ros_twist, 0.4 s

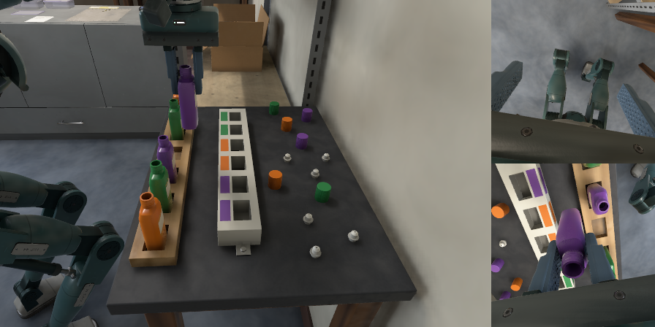R 306 -500 213, 0 2 -100, -74 67 1, 28. L 398 124 319, 0 0 -100, 0 -100 0, 110. Base. Camera 16 -906 420, 59 54 -60, 69 -72 3

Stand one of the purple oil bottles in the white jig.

right_twist: {linear: {x: -0.030, y: -0.235, z: -0.028}, angular: {x: -0.01, y: 0.00, z: -0.02}}
right_gripper: {position: 0.022}
left_twist: {linear: {x: 0.000, y: 0.000, z: 0.000}, angular: {x: 0.00, y: 0.00, z: 0.00}}
left_gripper: {position: 0.110}
cmd_vel: {linear: {x: 0.000, y: 0.000}, angular: {z: 0.000}}
